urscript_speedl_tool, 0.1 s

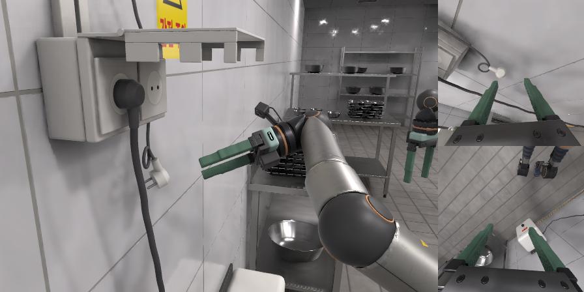R 604 342 927, 0 100 0, -87 0 -49, 80. L -21 203 588, -93 30 -21, 3 62 78, 58. Camera 1494, 0 26 96, 100 -1 0

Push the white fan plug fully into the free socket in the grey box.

speedl(in_tool([0.000, 0.000, 0.000, 0.00, 0.00, 0.00]), a=5) # right
rq_move(0) # right
speedl(in_tool([0.054, -0.011, 0.075, 0.53, -0.59, -1.29]), a=5) # left
rq_move(69) # left
